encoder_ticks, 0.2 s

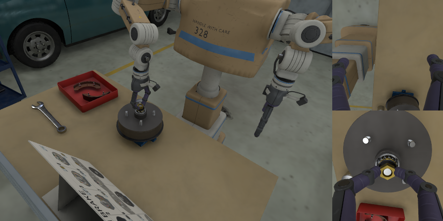R joints 97 10 -109 80 -73 10 163, 426 -139 161, 0 0 -100, 100 -3 0, 18, tips 0 -18 146, 0 17 146. L joints 127 49 -121 129 -73 17 -9, 311 312 257, 0 -2 -100, 100 8 0, 126, tips 0 75 146, 0 -74 146. Torso joints 580. Base. Camera 975 299 744, -66 -37 -65, -55 83 8
3155,2158,806,2958,1213,2158,3897,18,0,-18,146,0,17,146,3496,2606,667,3513,1221,2240,1943,126,0,75,146,0,-74,146,580,0,0,2048

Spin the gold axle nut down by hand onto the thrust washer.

3156,2158,806,2958,1213,2158,3896,23,0,-22,146,0,20,146,3496,2606,667,3513,1221,2240,1943,126,0,74,146,0,-73,147,580,0,0,2048
